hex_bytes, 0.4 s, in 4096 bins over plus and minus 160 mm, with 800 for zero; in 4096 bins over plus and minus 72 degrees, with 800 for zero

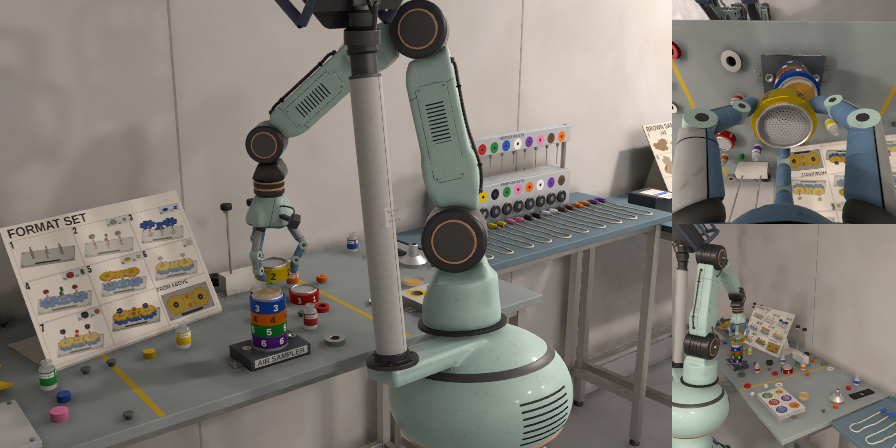R -136 509 1489, 0 100 1, -100 0 -9, 65, tips 0 -40 146, 35 20 146, -36 20 146. Base. Camera 1539, -1 27 96, 100 2 0

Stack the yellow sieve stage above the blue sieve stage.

8BE8767FC80B802801A52800800800800800800800800800800800800
